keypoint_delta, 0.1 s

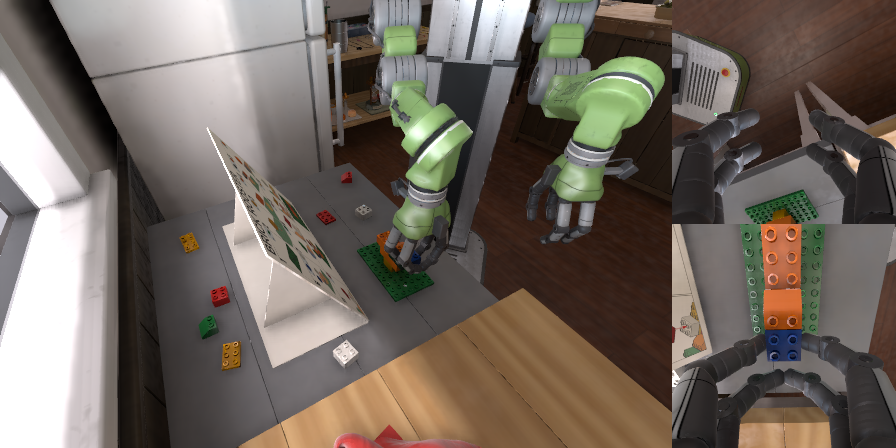R 126 476 424, -1 100 -1, 90 2 44, 26, tips 18 -21 147, 18 21 146, -18 6 142, -18 -6 142. L 384 440 469, 1 100 3, -4 3 -100, 46, tips 19 31 147, 18 -31 147, -18 -30 146, -18 31 146. Base. Camera 559, -3 66 75, 100 5 0

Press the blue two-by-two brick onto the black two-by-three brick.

R500503501513500506486499493t500511497i500485495m500496498r500503499 L499500500501500504501501495t500500500i500499500m500500500r500500500 B500500500
